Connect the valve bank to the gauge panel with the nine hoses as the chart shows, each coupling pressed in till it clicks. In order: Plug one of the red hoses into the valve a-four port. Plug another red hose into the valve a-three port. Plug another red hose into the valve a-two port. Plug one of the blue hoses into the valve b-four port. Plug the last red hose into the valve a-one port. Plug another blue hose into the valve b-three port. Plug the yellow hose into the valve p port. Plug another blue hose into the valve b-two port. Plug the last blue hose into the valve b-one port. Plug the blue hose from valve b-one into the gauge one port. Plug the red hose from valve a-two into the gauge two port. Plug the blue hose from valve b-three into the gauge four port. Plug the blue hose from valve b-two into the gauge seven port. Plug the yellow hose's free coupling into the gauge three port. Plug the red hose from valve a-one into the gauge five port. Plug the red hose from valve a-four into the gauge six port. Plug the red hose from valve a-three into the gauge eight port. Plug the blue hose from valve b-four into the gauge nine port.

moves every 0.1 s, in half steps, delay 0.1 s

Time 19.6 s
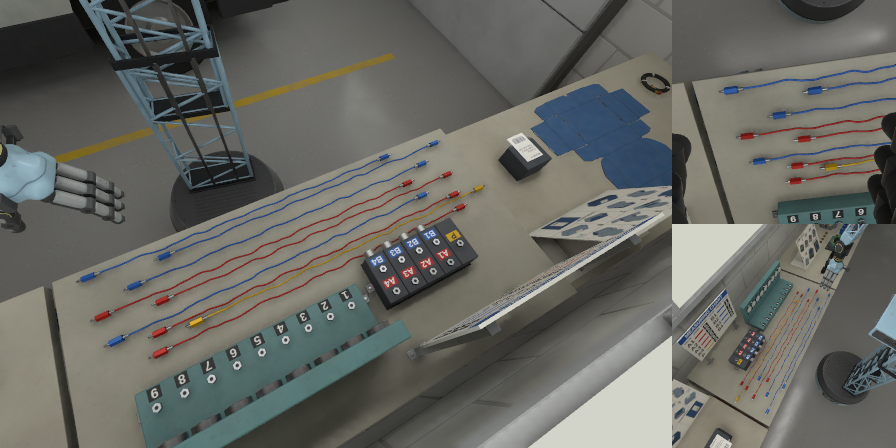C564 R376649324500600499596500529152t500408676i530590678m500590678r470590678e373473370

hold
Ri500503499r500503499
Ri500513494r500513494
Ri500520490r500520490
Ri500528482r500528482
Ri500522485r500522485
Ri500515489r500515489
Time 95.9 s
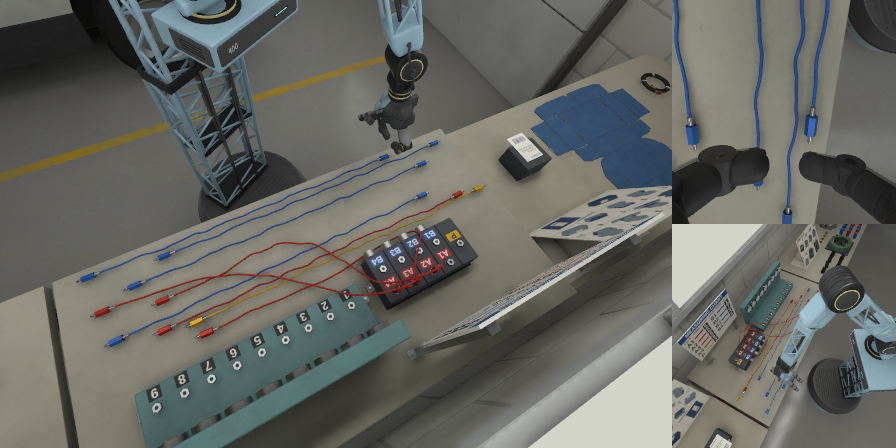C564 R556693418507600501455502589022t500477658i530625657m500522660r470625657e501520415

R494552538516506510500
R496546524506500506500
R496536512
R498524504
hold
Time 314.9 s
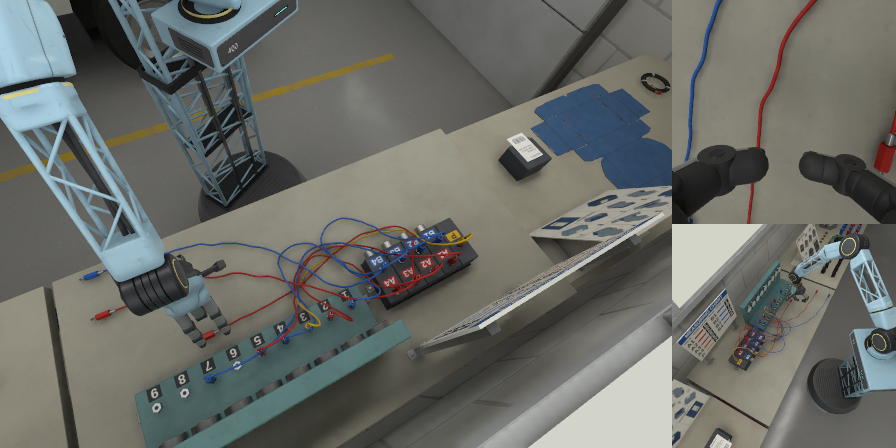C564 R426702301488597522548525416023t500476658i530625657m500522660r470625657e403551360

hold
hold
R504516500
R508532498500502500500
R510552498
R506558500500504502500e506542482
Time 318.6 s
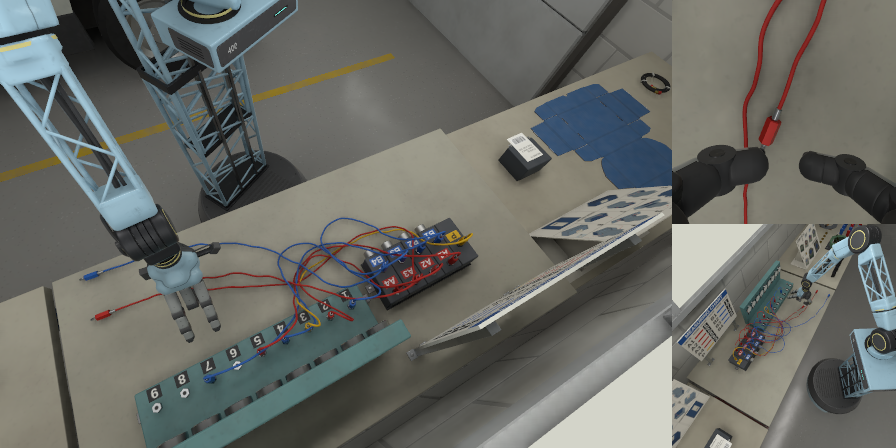C564 R424706304497600491538493408023t500476658i530625657m500522660r470625657e405540366

R506542506498538500500
R504542504498536500500
R504544504500526502500
R504544502500512502500
R502538504
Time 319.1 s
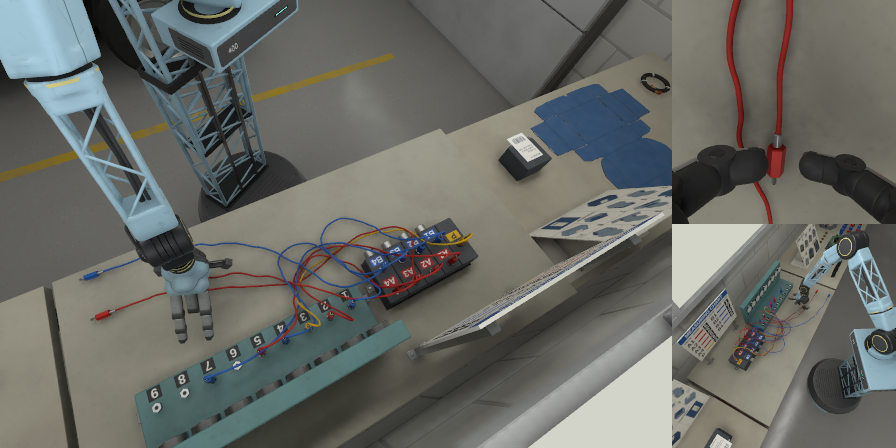C564 R426717305495600493511493401023t500476658i530625657m500522660r470625657e415547360

R500526502
R500512502
hold
hold
R500500500500502500500
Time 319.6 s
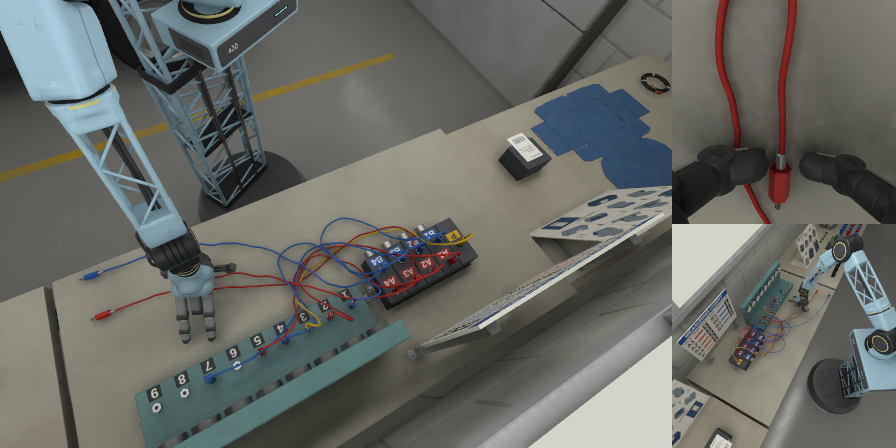C564 R426722305494600492511493401023t500476658i530625657m500522660r470625657e416549359

hold
hold
Rt500503500m500496500
Rt500505500m500495500
Rm500495500
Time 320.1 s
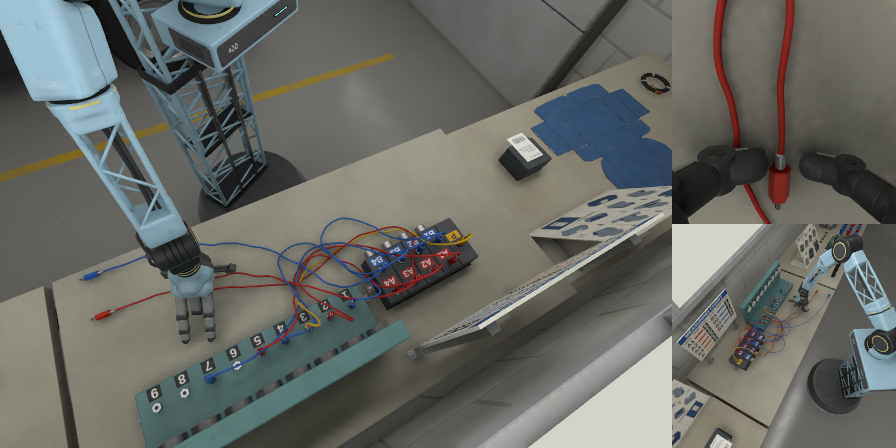C564 R426722305494600492510493401020t500477658i530625657m500520660r470625657e416549359

Rt500504500m500495500
Rt500503500m500495500
Rt500503500m500495500
Rt500504500m500495500
Rt500504500m500495500
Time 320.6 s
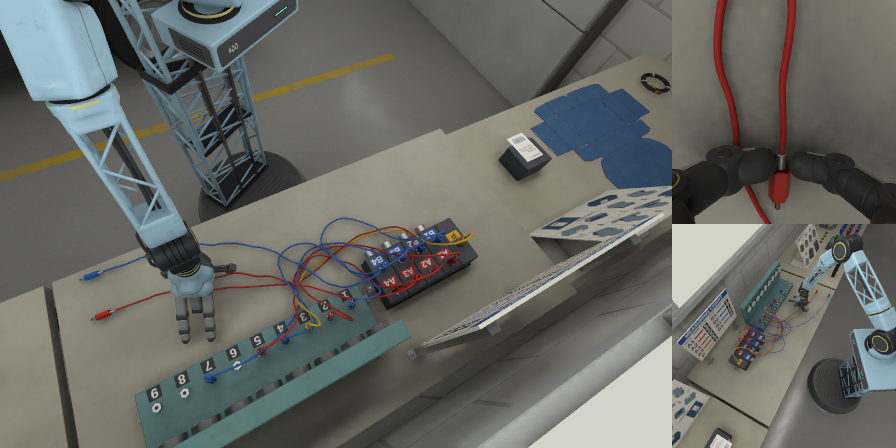C564 R426722305494600492510493401007t500482658i530625657m500513660r470625657e416549359

Rt500505500m500495500
Rt500504497i500499501m500493496r500499501
Rt500512491i500496503m500481486r500494505
Rt500508493i500494505m500485489r500493506
R500490500t500509495i500494505m500485491r500492506
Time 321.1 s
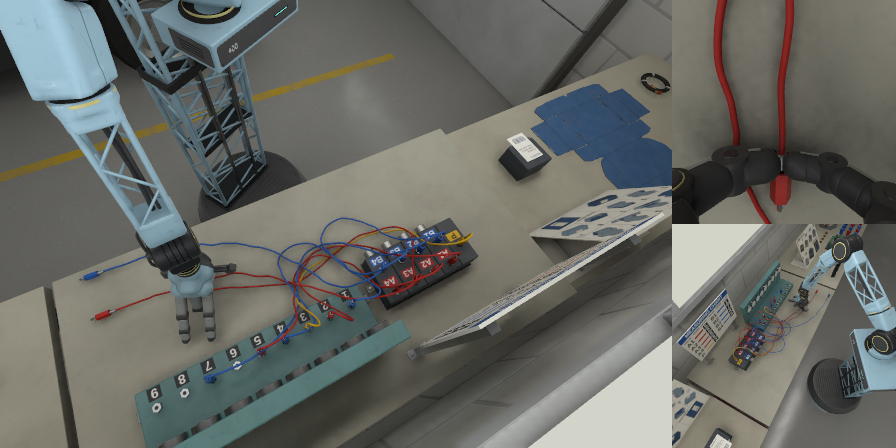C564 R426722305494600492510493401000t500486657i530622659m500509660r470622659e416549359

R500470500i500492506m500484491r500492506
R502452498496502498500t500510495i500492506m500484490r500492506e484460522
R502440500488508492500i500492506r500492505
R502442500482516486500i500492505r500492505
R500448500478524482500t500511493i500492505m500482488r500492505
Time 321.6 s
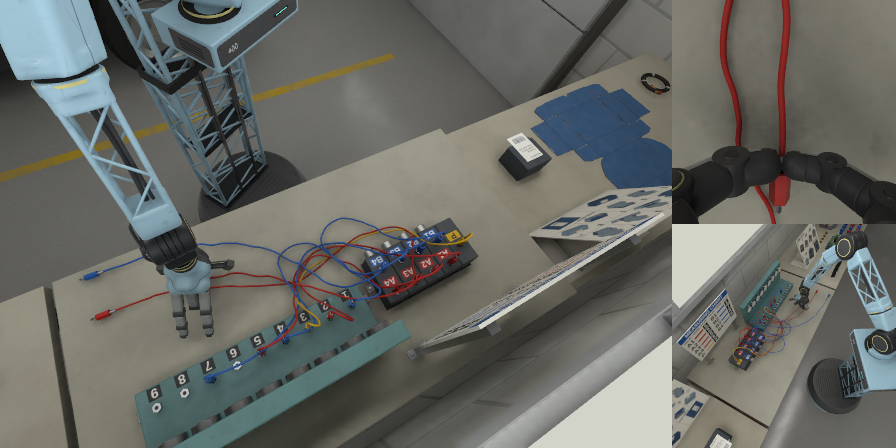C564 R426713304497599487506487401000t500486658i530612667m500509660r470610668e414539365

R502458498478526480500t500510494i500492505m500484489r500492505
R502462498478526478500i500492505r500492505
R502462496478526478500i500493504r500491504
R504462496478526476500i500496502m500482488
R506460494478526476500t500513492i500498501m500479485r500496502
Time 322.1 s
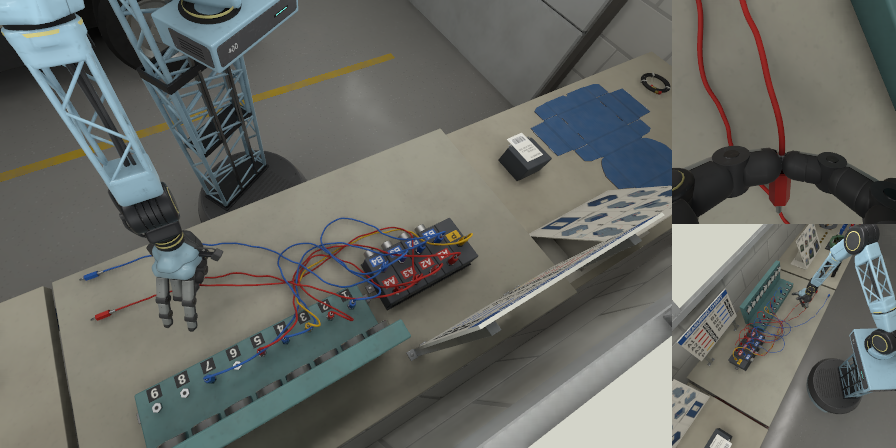C564 R427702303509594468480470407000t500486658i530600674m500509660r470597675e412530371

R506462494478524474500i500499500m500478484
R508462492478524474500t500515491m500476484r500501500
R510466492478524474500m500476483r500503499
R512466488478522472500t500516490i500502499m500475482r500504498
R514468486478522472500r500504498
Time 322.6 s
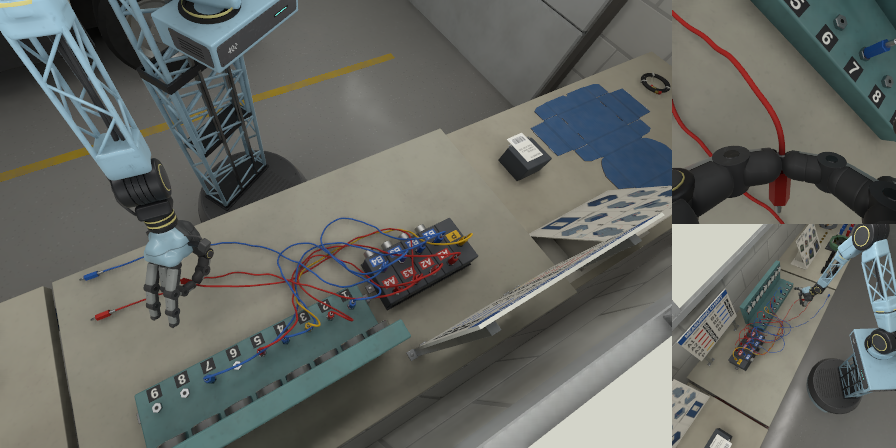C564 R429692301519583448454461420000t500486658i530598675m500508660r470597675e405526375

R514470484480522470500i500503498m500474480r500503498
R518472480480520470500t500517489i500502499m500473480
R518474478478518468500
R520478476478518468500t500518488m500472478
R522482474478518468500
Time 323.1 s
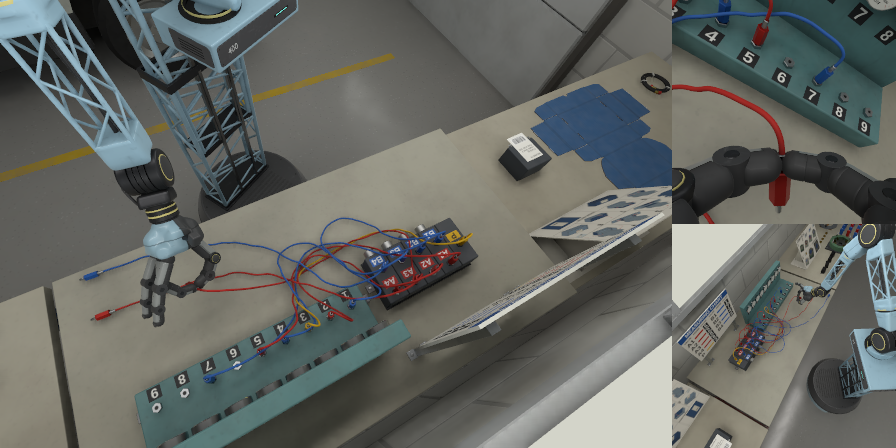C564 R433684296527566430431463438000t500486658i530602673m500508660r470601673e395530375

R524486470478516468500i500498501m500471477r500499501
R526490470478514466500
R524492468478512466500t500519487i500497501m500470476r500498501
R524494466478510466500
R524498466478510464500t500520486i500498501m500469474r500498501
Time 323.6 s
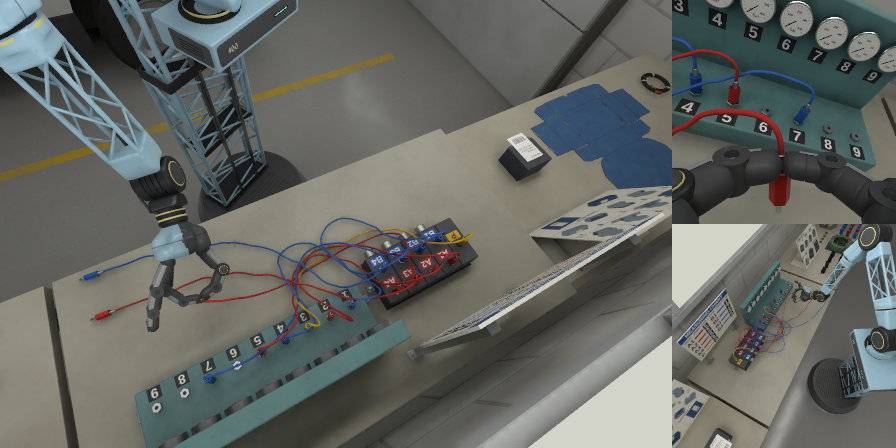C564 R439681288532545417415474454000t500486658i530599674m500508660r470599674e384543370

R524502466476508464500
R522504464476508464500i500499501m500468473r500498501e464600468
R524508464474506466500t500521485i500498501m500467472r500498501e470608468
R526508462474504466500t500522484m500466472r500498501
R524514456476502472500
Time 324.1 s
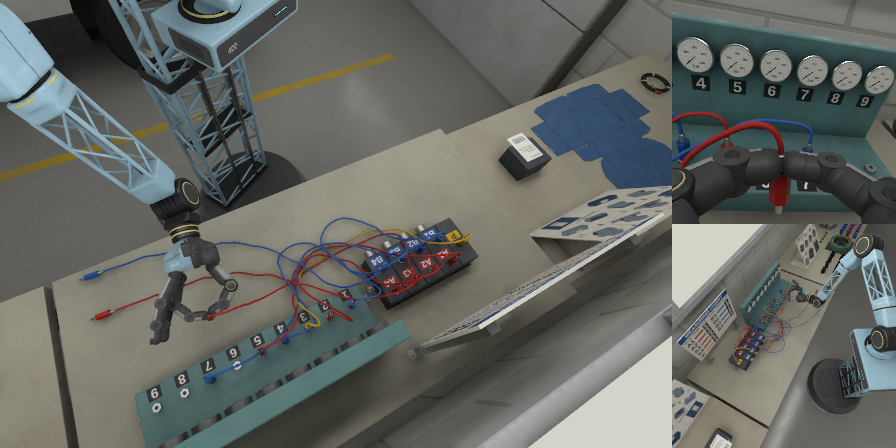C564 R445680278535517408407492463000t500486658i530597675m500508660r470597675e375567363

R529516442478500480500
R537522430484498488500t500523484i500498501r500498501
R541528424
R531532436
R524532456
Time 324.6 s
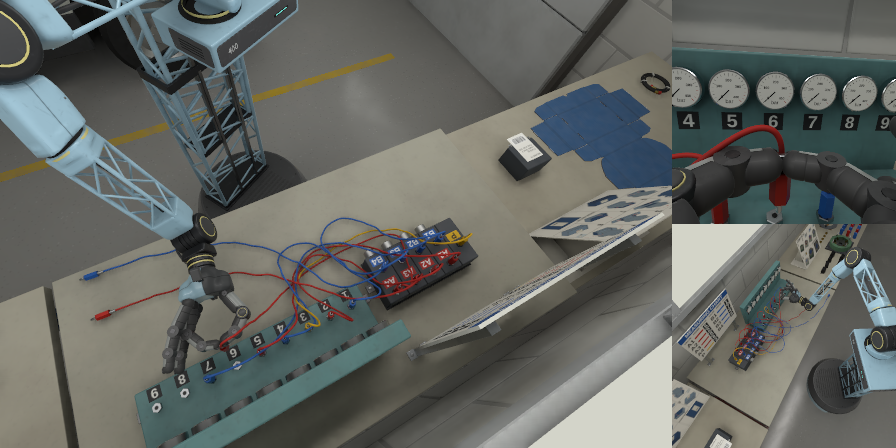C564 R453685262537500407407500463000t500487658i530595676m500509661r470595676e380585357

R512530476
R506522490
R500514498t500522484i500499500m500466472r500499500
Rt500519487i500496501m500470478r500496501
Rt500516489i500493503m500475482r500494502
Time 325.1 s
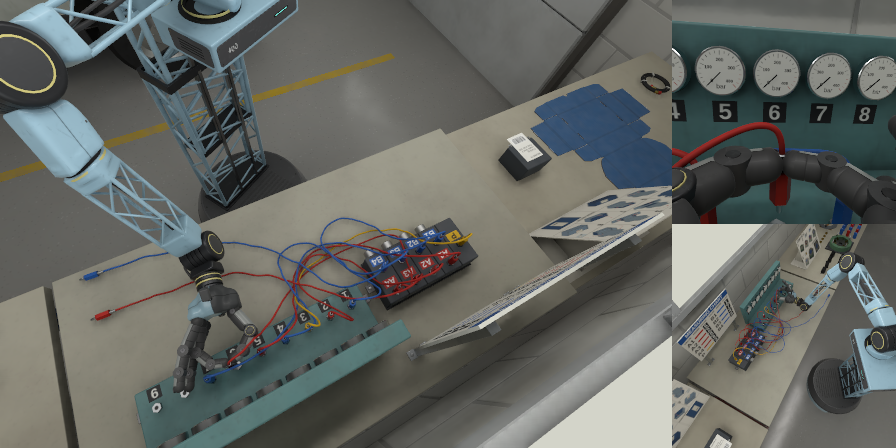C564 R455691258537500407407500463000t500487658i530594677m500509661r470594677e382590355

Rt500513492m500480487r500494502
Rt500512493i500499501m500481488r500499501
Ri500503499r500502499
R502506500i500504498r500504499
R502512500502500498500
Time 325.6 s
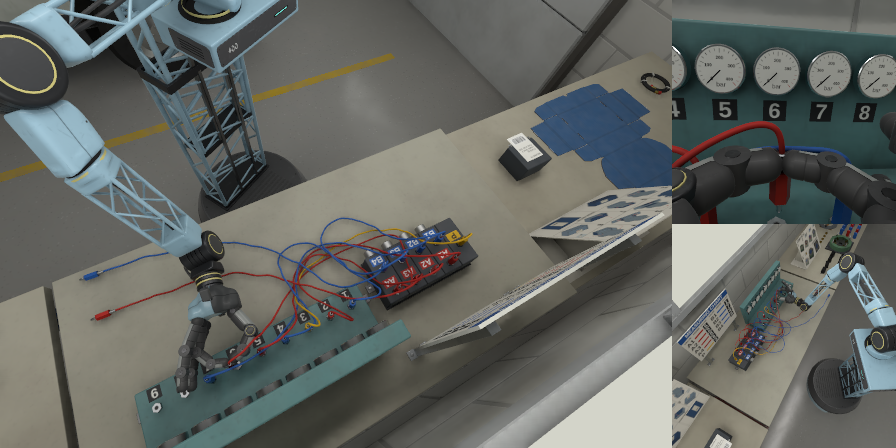C564 R455691258537501407407500463000t500486659i530590678m500508661r470590678e382591355

R502516500i500503498r500503499
R500514500
R500516500
R500516500
R500516502
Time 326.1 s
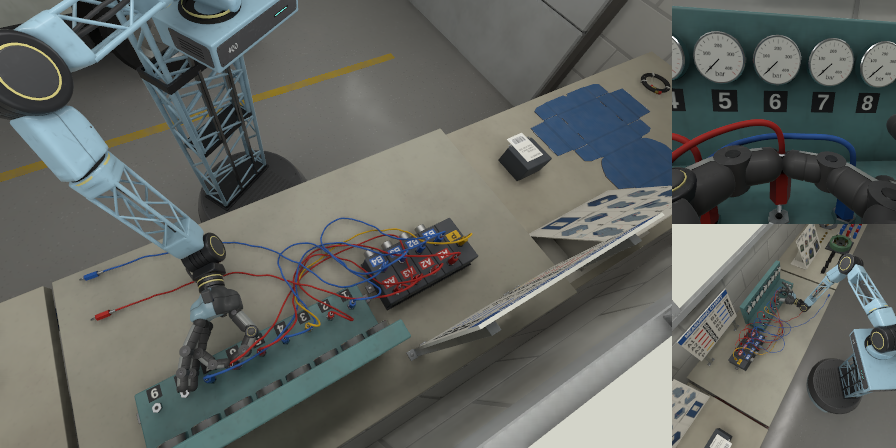C564 R455695257537501407407501463000t500486659i530594676m500509661r470594677e383594354

R500512502
R500508500
Rt500514490i500501500m500477484r500501499
Rt500517489m500474481
Rt500519487m500471478
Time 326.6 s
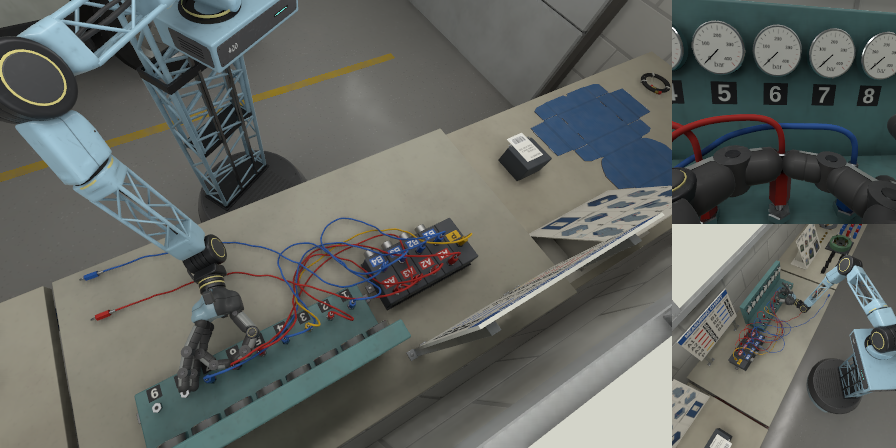C564 R455697257537501407407501463000t500486659i530595676m500509661r470594676e383595354

Rt500521485m500469475
R500508502t500523483m500465470
R500516502
R500522502
R502524500
R500524502
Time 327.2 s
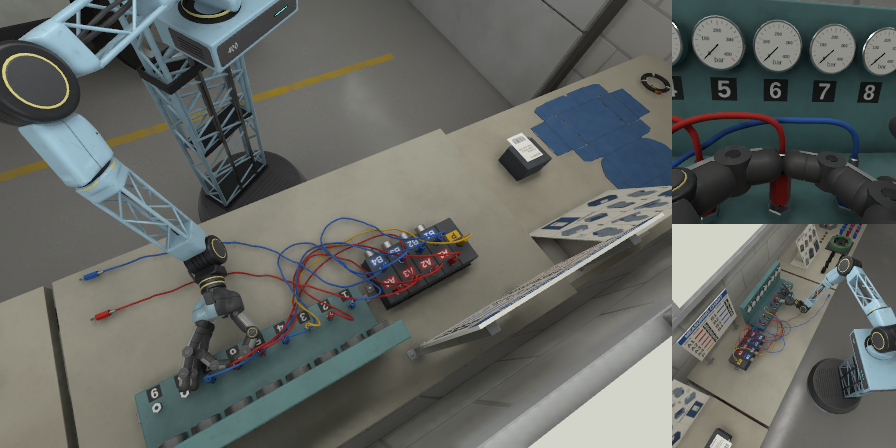C564 R455698258537500407407501463000t500487659i530595676m500509661r470595676e383597354

hold
hold
R500508500
R502502500
R502498500
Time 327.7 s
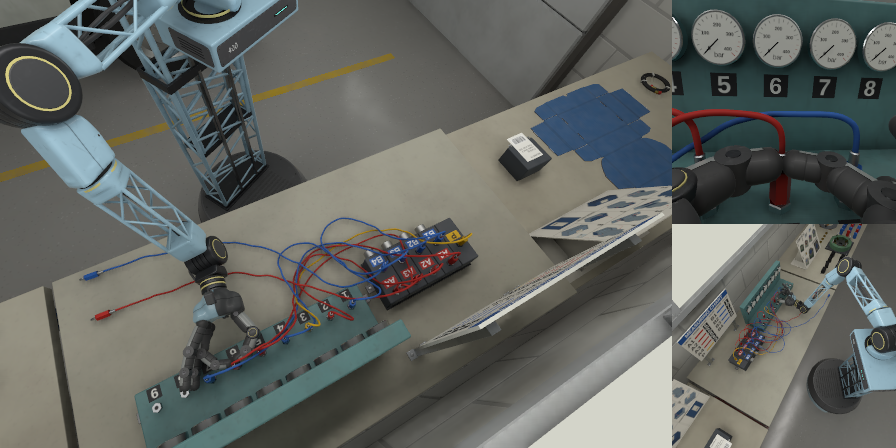C564 R455699258537501407407501463000t500487659i530595676m500509661r470595676e383598354

R502496500
hold
Rt500521484i500499500m500467473r500499501
R500496500t500523483m500464470
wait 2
Rt500513492m500480487
Rt500500499m500499500
Rt500499500m500501500r500501500
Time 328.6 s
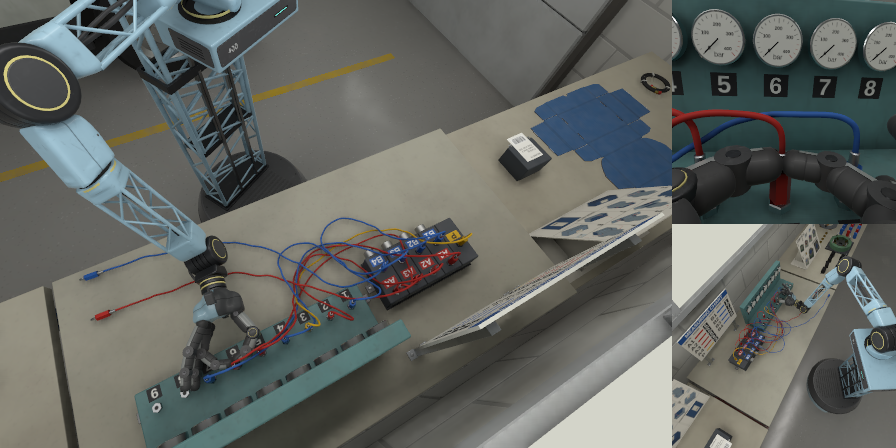C564 R455699258537501407407501463000t500487659i530594676m500509662r470594677e383597354

hold
Rt500499500m500501500
Rt500498500i500502499m500502500r500501499
Rt500494500i500504498m500506500r500503498
Rt500491500i500514493m500510499r500515492
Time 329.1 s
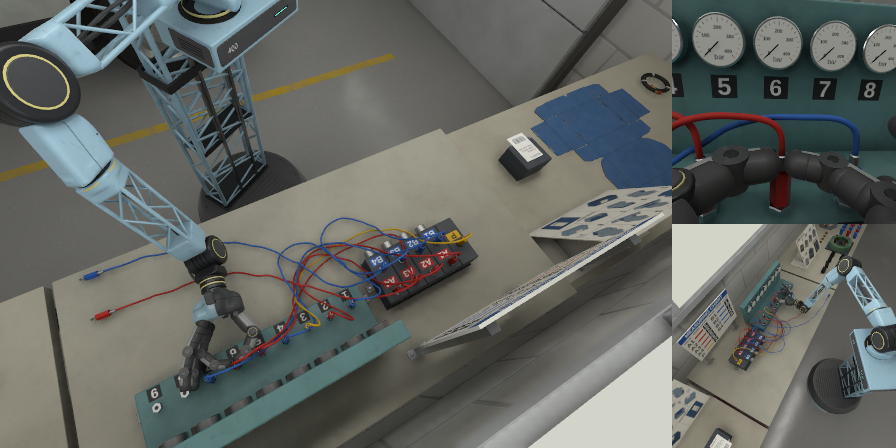C564 R455698258537501407407501463004t500484659i530595675m500512662r470596676e383597354

Rt500490499i500522488m500511499r500522487
Rt500494499i500520488r500522486
Rt500498499i500515489m500504499
Ri500509492r500509493
Ri500507494
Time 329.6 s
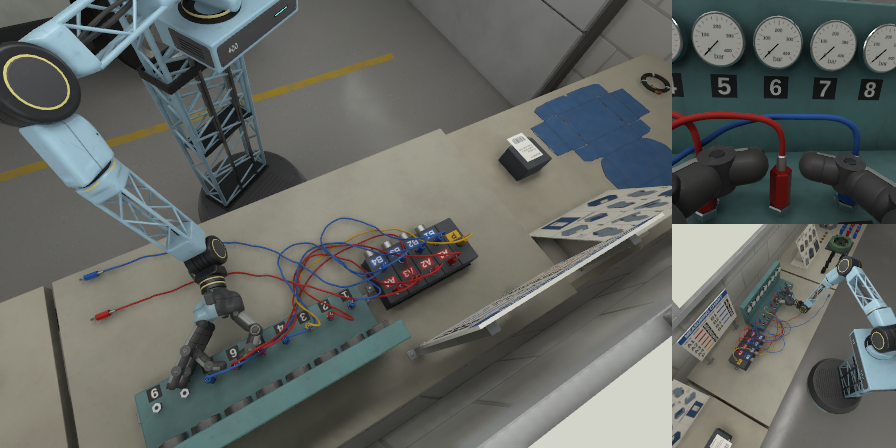C564 R455699258537501407407501463023t500476658i530620660m500522660r470621660e383597354

Rr500503497
R496500510r500503497
R490500528r500504497
R478498552r500505496
R469494576r500503497
